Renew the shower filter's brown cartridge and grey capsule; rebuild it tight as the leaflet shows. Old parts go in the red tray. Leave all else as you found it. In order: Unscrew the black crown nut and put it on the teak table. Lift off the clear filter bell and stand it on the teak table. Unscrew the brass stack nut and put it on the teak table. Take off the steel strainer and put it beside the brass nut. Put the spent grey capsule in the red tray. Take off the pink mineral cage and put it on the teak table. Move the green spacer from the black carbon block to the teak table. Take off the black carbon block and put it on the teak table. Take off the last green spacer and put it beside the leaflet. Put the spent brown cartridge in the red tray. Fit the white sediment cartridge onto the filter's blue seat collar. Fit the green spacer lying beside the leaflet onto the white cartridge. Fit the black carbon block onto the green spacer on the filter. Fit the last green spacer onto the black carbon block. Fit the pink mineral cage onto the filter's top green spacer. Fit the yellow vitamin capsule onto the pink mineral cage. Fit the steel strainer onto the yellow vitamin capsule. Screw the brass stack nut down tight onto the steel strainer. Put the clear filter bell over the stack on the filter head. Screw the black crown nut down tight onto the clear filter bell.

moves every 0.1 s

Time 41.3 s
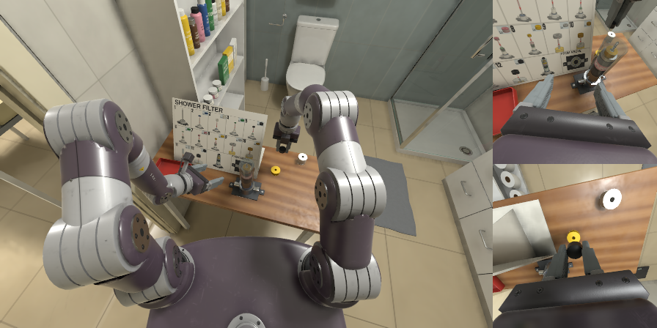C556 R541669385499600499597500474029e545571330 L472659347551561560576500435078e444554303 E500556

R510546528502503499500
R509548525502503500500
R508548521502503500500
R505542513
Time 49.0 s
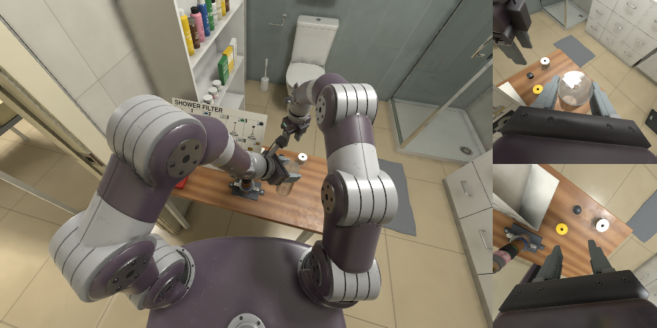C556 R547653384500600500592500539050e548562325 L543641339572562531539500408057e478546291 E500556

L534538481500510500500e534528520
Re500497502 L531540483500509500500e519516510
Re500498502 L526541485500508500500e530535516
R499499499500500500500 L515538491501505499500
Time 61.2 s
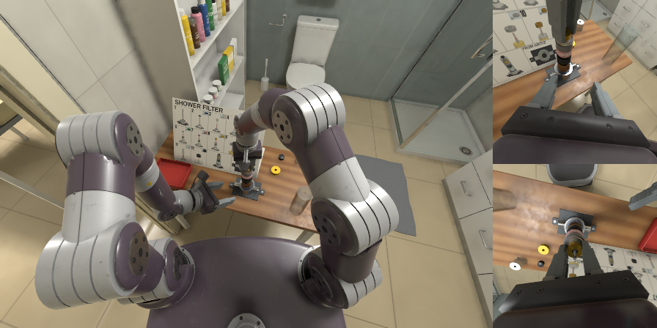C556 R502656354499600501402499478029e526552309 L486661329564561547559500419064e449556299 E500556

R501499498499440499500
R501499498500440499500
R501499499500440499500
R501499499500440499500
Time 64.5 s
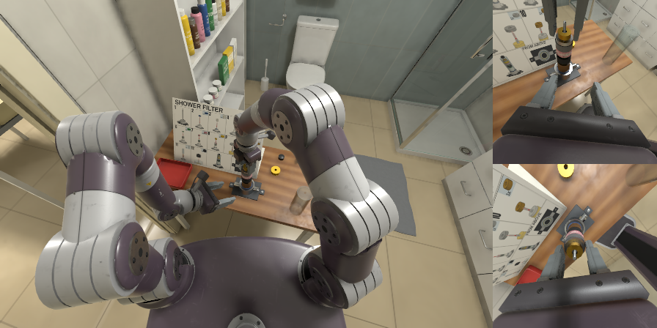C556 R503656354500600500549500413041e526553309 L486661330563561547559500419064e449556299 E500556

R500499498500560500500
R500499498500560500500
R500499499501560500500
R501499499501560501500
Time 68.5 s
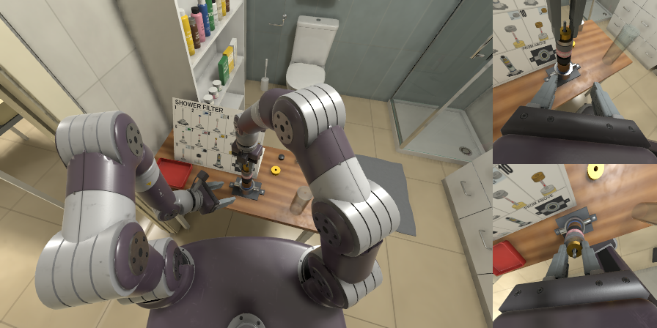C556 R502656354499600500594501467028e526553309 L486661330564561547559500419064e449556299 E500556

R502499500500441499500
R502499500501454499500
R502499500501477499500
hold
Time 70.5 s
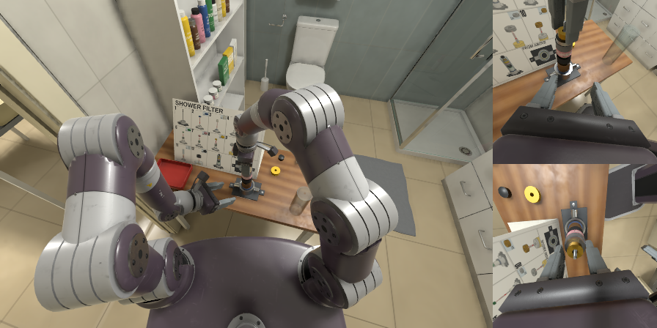C556 R503657354500600500473500404041e526553309 L486662330564561547559500419064e449557299 E500556

R501499499500560500500
R500499499500560500500
R500499499500560500500
R501500498500559500500
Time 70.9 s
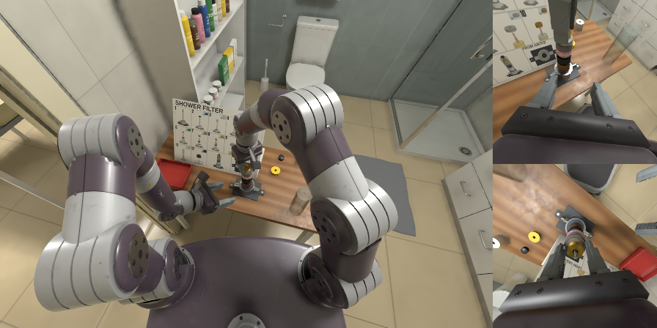C556 R502657354500600500408500461041e526553310 L486662330563561547559500419064e449557299 E500556

R501499498501560501500
R500499499501560501500
R501499499500560500500
R501499499500560500500
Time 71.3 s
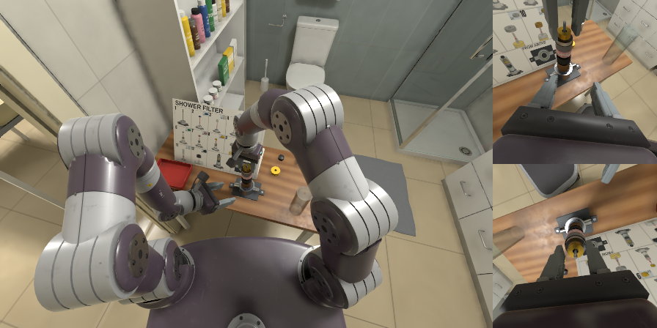C556 R503657354500600500412500548041e526553310 L486662330563561547559500420064e449557299 E500556

R500499499501559501500
R500499499501560501500
R501499499500560500500
R501499499500556500460
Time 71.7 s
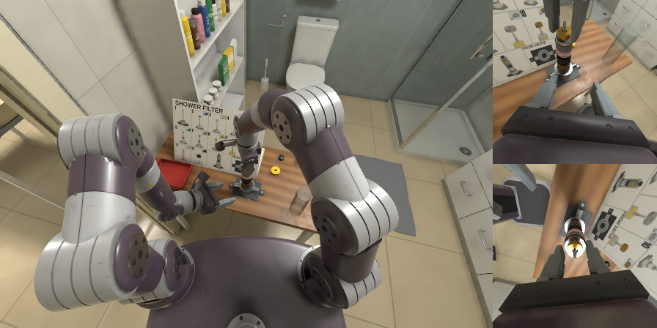C556 R503657354500600500472500596041e526553310 L486662330563561547559500419064e449557299 E500556

R500500499501535500500
hold
hold
R500499499500496500500
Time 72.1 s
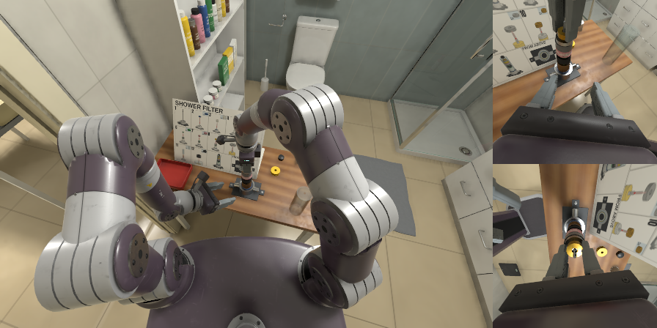C556 R502657354500600500502500600029e526553310 L486662330563561547559500419064e449557299 E500556

R500499499500475500500
R500499499500452500500
R500499499500442500500
R500499498500441500500
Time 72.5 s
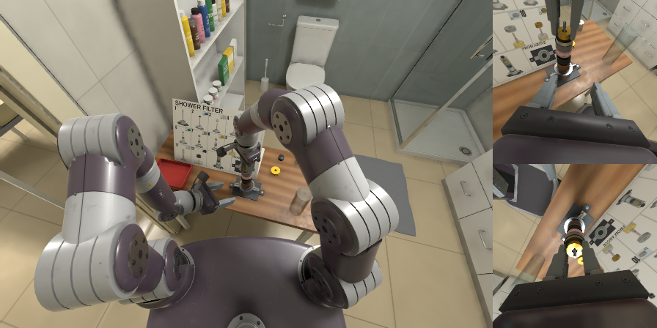C556 R502657354500600501447500585029e526553309 L486662329563561547559500419064e449557299 E500556

R500499498499440500500
R501499498499440500500
R501499497500440499500
R501499497500440499500
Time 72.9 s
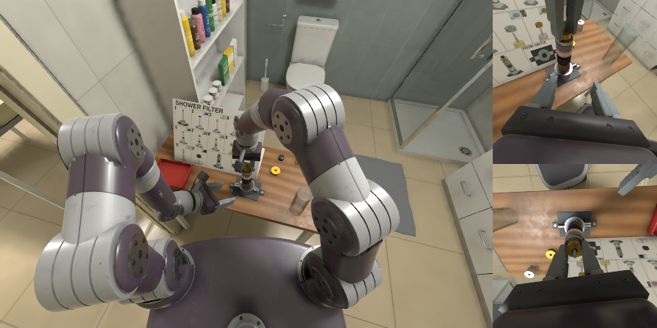C556 R502657354500600501400500501029e526553309 L486662329564561547559500419064e449557298 E500556

R501499497499440499500
R502499497499440499500
R502499497499440499500
R502499497500440498500
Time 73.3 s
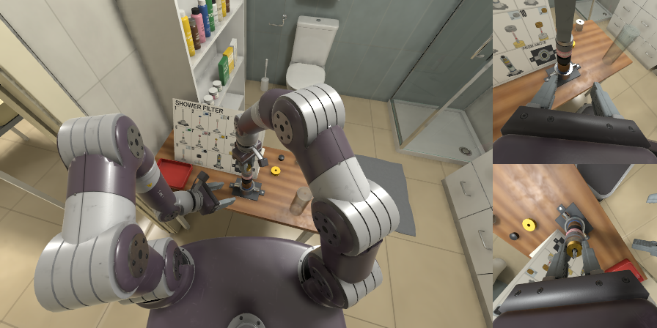C556 R502656354499600500437500422029e526553309 L486662329564561547559500419064e450557298 E500556

R503499498500439498500
R503499498500440499500
R503499498500440499500
R503499499500440499500
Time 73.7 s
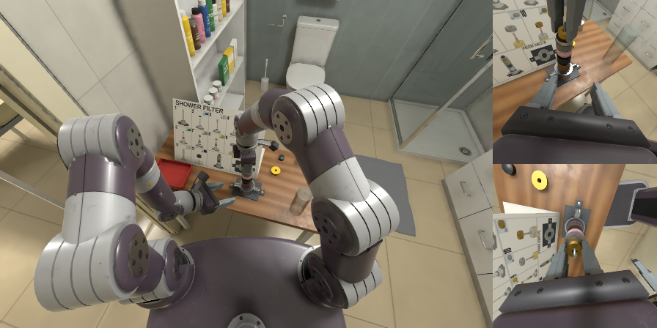C556 R502656354499600500522500402029e526553309 L486662329564561547559500419064e450557299 E500556

R503499499500440499500
R503499499500440499500
R503499499500440499500
R503499500500440499500
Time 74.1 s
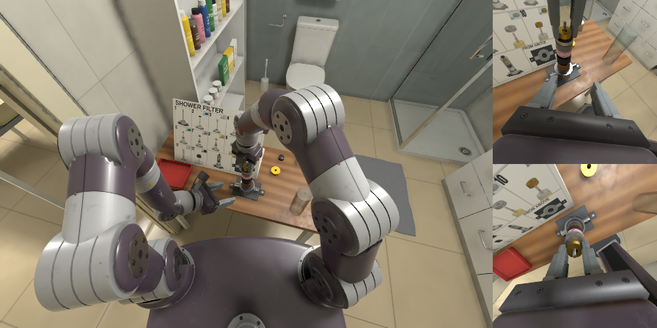C556 R502656354499600500590501456029e526553309 L486662330564561547559500419064e449557299 E500556

R502499500500440499500
R502499500501444499500
R502499500501465499500
R502499500500487500500
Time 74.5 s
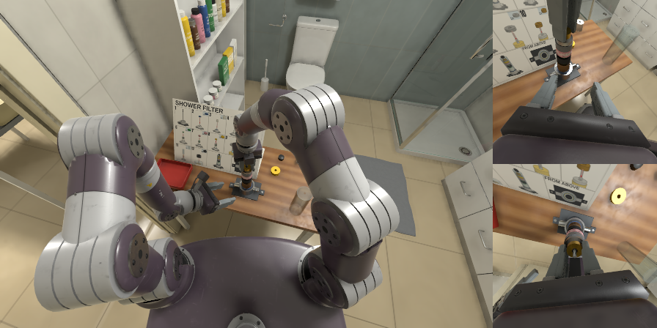C556 R502656354500600500598500519028e526553309 L486662330564561547559500419064e449557299 E500556

hold
hold
R501499499500500500500
hold
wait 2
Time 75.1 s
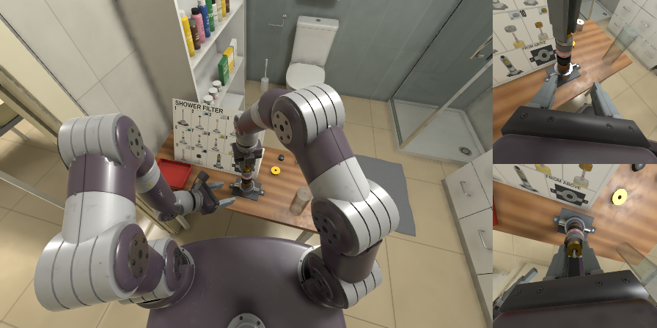C556 R502656354500600500598501520028e526553309 L486662330564561547559500419064e449557299 E500556

R501499499500500500513
hold
R501499499500502500500
R501499500501521500500
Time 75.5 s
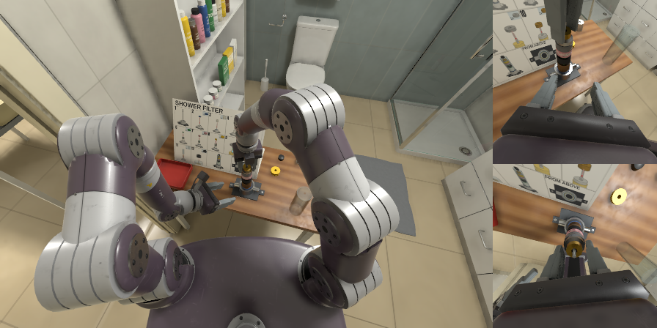C556 R502656354500600500599501515041e526553309 L486662330563561547559500419064e449557299 E500556

R501500500501545500500
R500500499500557500500
R500499499500560500500
R500499499500560500500
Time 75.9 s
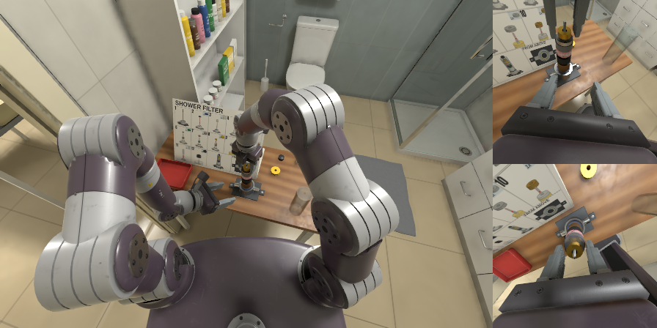C556 R502656354500600500578500437041e526553309 L486662330563561547559500419064e449557299 E500556

R501499499500560500500
R501499499500560500500
R501499499501560500500
R500499499501560500500
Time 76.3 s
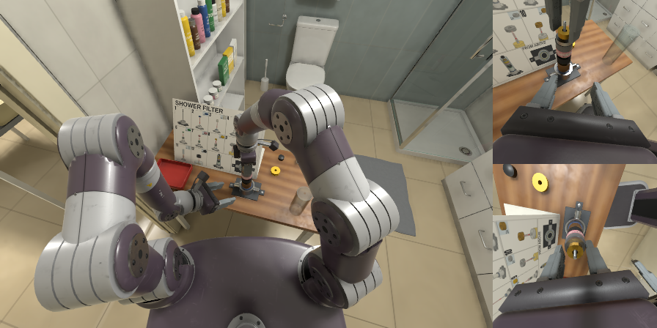C556 R503656354500600501499501400041e526553309 L486662330563561547559500419064e449557299 E500556

R500499498500560501500
R500499499500560501500
R501499499500560500500
R501499499500560500500
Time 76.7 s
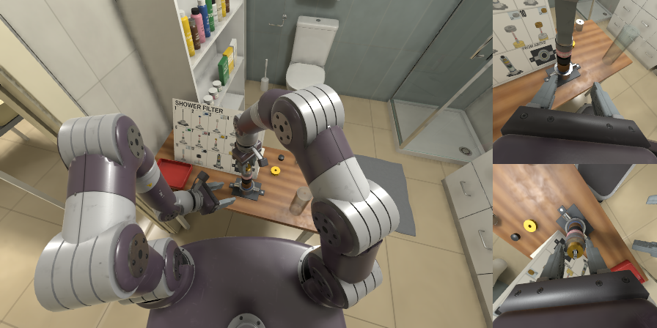C556 R502656354500600500421500438041e526553309 L486662330563561547559500419064e449557299 E500556

R500499499500560501500
R500499499501560501500
R501499499501559500500
R501499499500559500500
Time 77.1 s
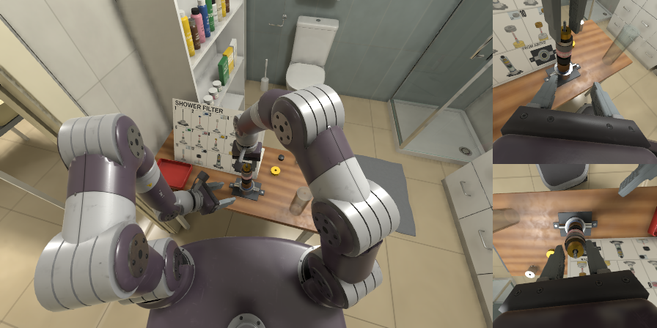C556 R503656354500600500403500523041e526553309 L486662330563561547559500419064e449557299 E500556

R500499499500560501500
R500499499500560501500
R501499499500560500500
R501499499501560500500
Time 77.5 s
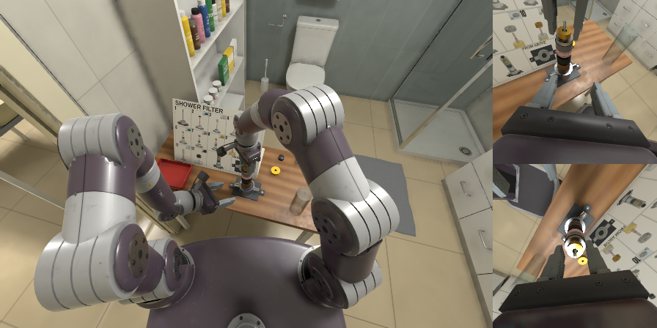C556 R503656354500600500457500590041e526553309 L486662330563561547559500419064e449557299 E500556

R500499499501560500500
R500499499501560501500
R500499499501559501500
R501499498500540500500
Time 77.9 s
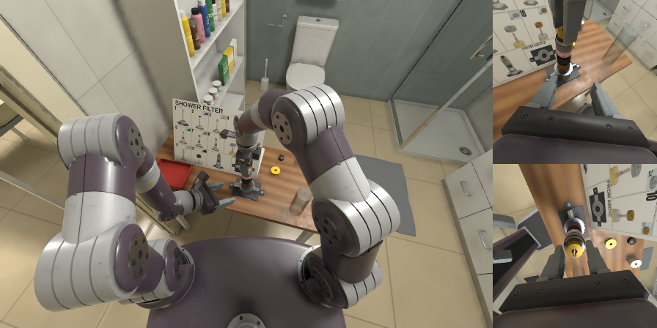C556 R502656354500600500540500592041e526553309 L486662330563561547559500419064e449557299 E500556

R501499498500516500500
R500499499
hold
R500499499500499500460
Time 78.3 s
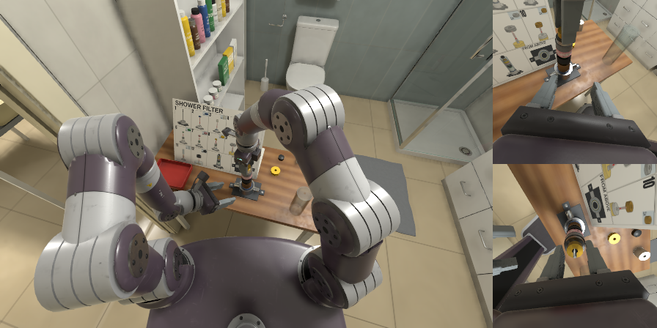C556 R502656354500600500546500589041e526553309 L486662330563561547559500419064e449557299 E500556

hold
R501500499500500500500
hold
R501500499500498500500
R501499499500480500500
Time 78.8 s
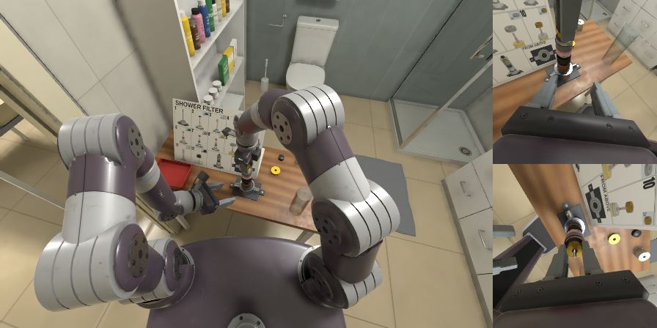C556 R502656354500600500546500589029e526553309 L486662330564561547559500419064e449557299 E500556

R501499499500457500500
R501499499500443500500
R501499499500440500500
R501499499500440499500
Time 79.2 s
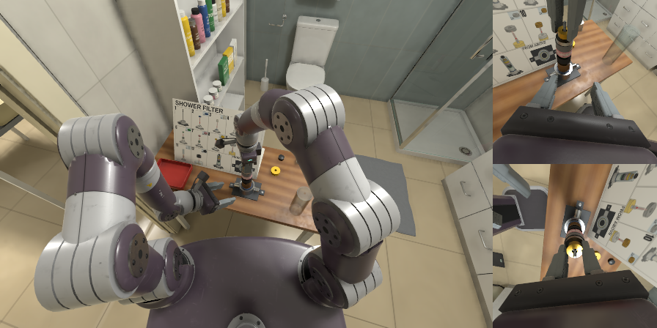C556 R502656354500600500472500596029e526553309 L486662330564561547559500419064e449557299 E500556

R501499499500440499500
R501499498500439499500
R501499498500440499500
R501499498499440499500
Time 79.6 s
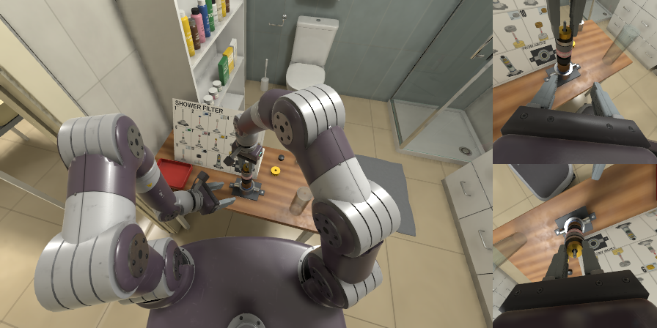C556 R502656354500600501407499538029e526553309 L486662329564561547559500419064e449557298 E500556

R501498498499440499500
R501498498500440499500
R501498498500440499500
R501498498500440499500
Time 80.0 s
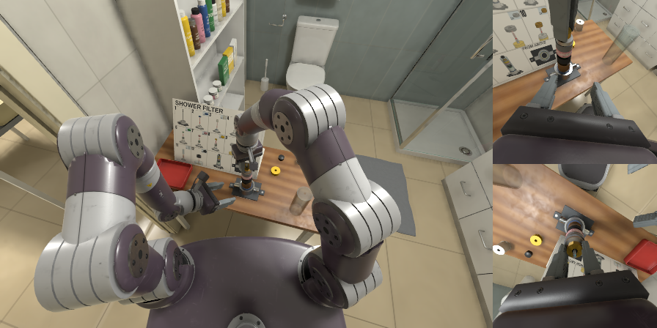C556 R502656354499600501408499461029e526553309 L486662329564561547559500419064e449557298 E500556

R502498498500440498500
R502498498500440498500
R502498499500440499500
R502498499500440499500
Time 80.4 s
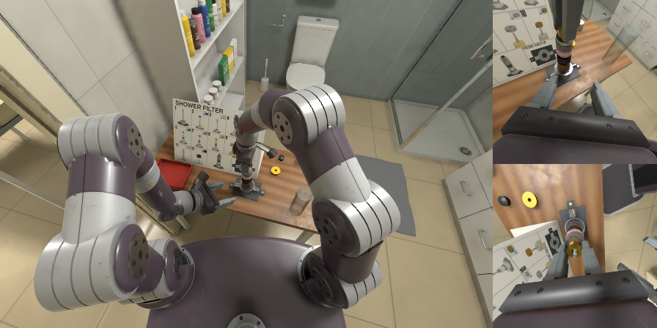C556 R502656354499600500484500401029e526553309 L486662329564561547559500419064e449557298 E500556

R502498499501440499500
R502498499500440499500
R502498499500440499500
R502497499500440500500
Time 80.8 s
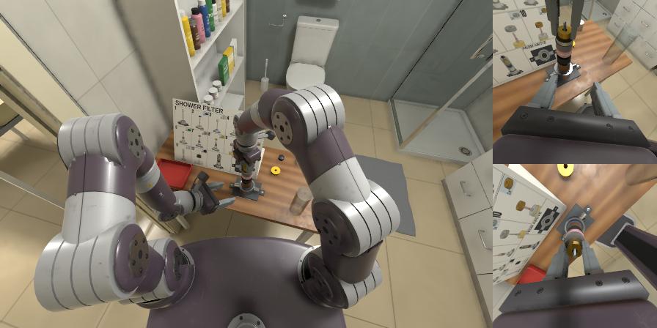C556 R502656354500600500567500426029e526553309 L486662329564561547559500419064e449557299 E500556

R502497499500440500500
R502497499500440499500
R501497499500441499500
R501497499500460500500
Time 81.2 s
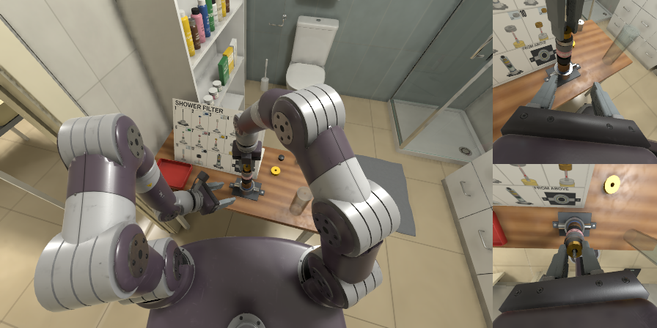C556 R502656354500600500600500505029e526553309 L486662329564561547559500419064e449557298 E500556

R501499500501484500500
R501499500
R501499499500500500500
hold
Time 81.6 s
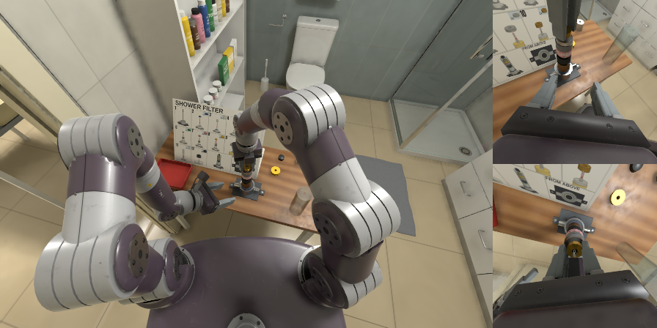C556 R502656354500600500598500519029e526553309 L486662330564561547559500419064e449557299 E500556

hold
R501493499e503502494 Le501500493
R501486500e504499491
R501477499e505493490
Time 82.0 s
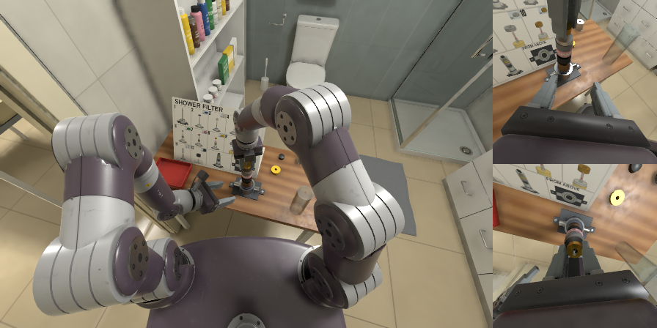C556 R503652354500600500598500519029e527551307 L486660329563562547559500419064e450555297 E500556

R503473499500501500500e506489491
R515485500500505500500e509492494
R529499500500509500500e513496499
R539511500500513500500e516499503
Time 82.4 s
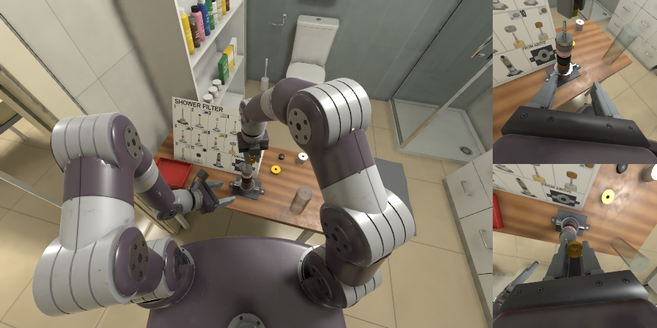C556 R509645355500600501599500512029e532547304 L486660330564561547559500419064e450555297 E500556

R544520499500515500500e516503507
R540530499500514499500e514508513
R533538499500511499500
R526544499500508499500
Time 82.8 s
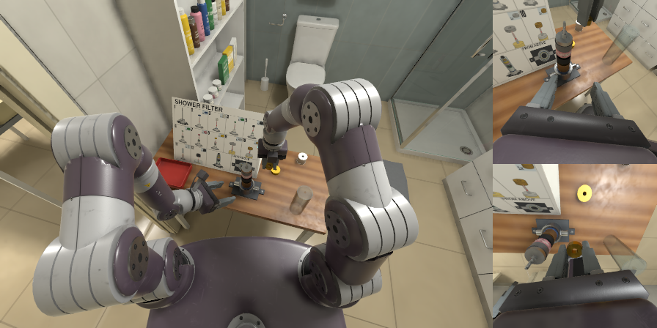C556 R523655355500600500600500494029e537551310 L486660330563561547559500419064e449555297 E500556

R519547499501506500500
R514549498501504500500
R512550498501503500500
R510550498501503500500
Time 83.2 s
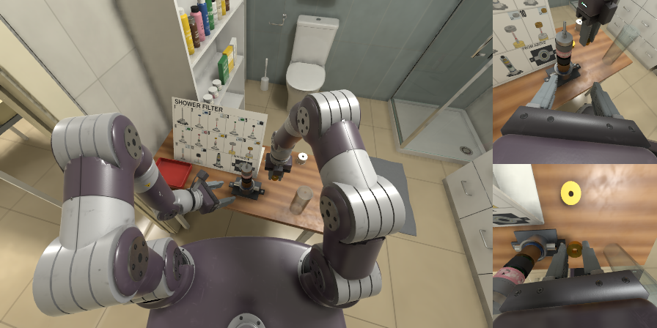C556 R532679355500600499599500486029e539563320 L486660330563561547559500420064e449555297 E500556

R507548498501503500500
R504540498
R502530499
R500519499
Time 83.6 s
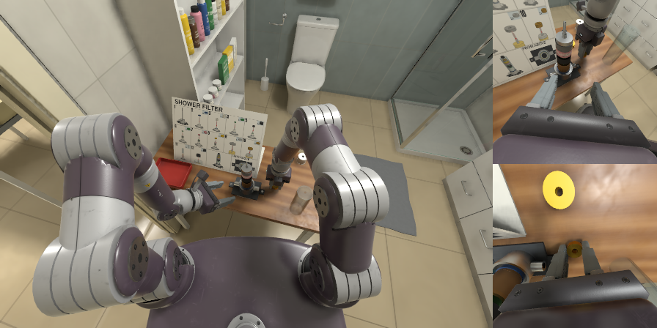C556 R534696355500600499599500483029e539576327 L486660329563562547559500420064e449555297 E500556

R499511499
R500504499
hold
R500499499
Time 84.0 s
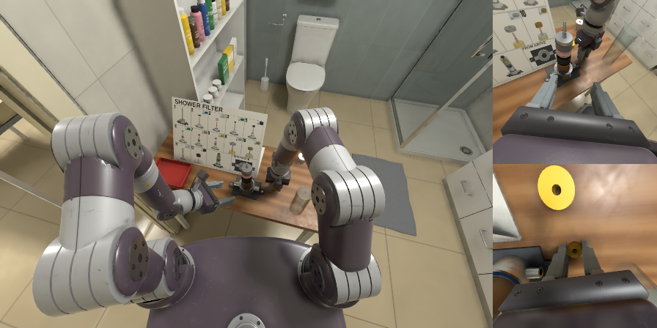C556 R534699355500600500599500483029e539579328 L486660329563561547559500419064e449555297 E500556

hold
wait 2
R500499499500500500515
hold
hold
